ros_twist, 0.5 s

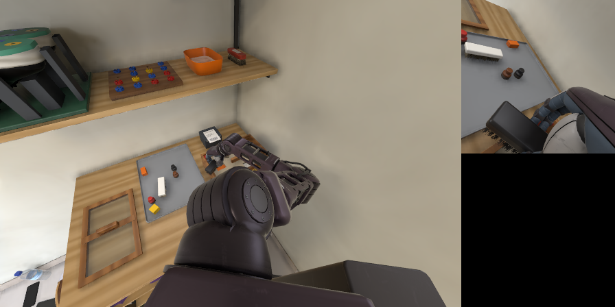R 192 -519 169, 0 1 -100, 89 -46 0, 29, tips 12 17 105, 20 59 106, 5 60 105, -8 36 47, -18 35 42. Base. Head -83 49. Camera 58 -81 754, 8 -65 -75, -99 -12 0

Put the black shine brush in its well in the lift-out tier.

twist: {linear: {x: -0.084, y: -0.035, z: -0.017}, angular: {x: -0.01, y: 0.00, z: -0.70}}
gripper: {position: 0.015}
thumb: {thumb_x: 0.000, thumb_y: 0.000, thumb_z: 0.000}
index: {index_x: 0.000, index_y: 0.000, index_z: 0.000}
middle: {middle_x: 0.000, middle_y: 0.000, middle_z: 0.000}
ring: {ring_x: 0.000, ring_y: 0.000, ring_z: 0.000}
little: {little_x: 0.000, little_y: 0.000, little_z: 0.000}
cmd_vel: {linear: {x: 0.000, y: 0.000}, angular: {z: 0.000}}
head: {pan: 0.00, tilt: 0.00}
